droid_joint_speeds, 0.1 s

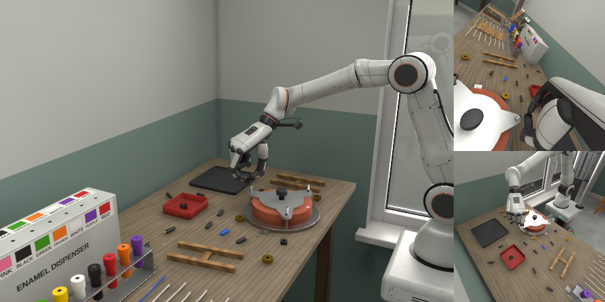R joints 8 17 96 27 67 -106, 653 62 92, 3 6 -100, 53 84 6, 3, tips 24 49 155, 26 82 157, 9 64 89, -14 60 80, -31 59 72. Torso joints 353. Base. Camera 41 1217 648, 48 -81 -33, -86 -51 -1

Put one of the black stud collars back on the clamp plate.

[0.01, -0.02, 0.00, -0.02, 0.02, 0.00, 1.00, 0.000, 0.000, 0.000, 0.000, 0.000, 0.000, 0.000, 0.000, 0.000, 0.000, 0.000, 0.000, 0.000, 0.000, 0.000, 0.000, 0.000, 0.000, 0.00]
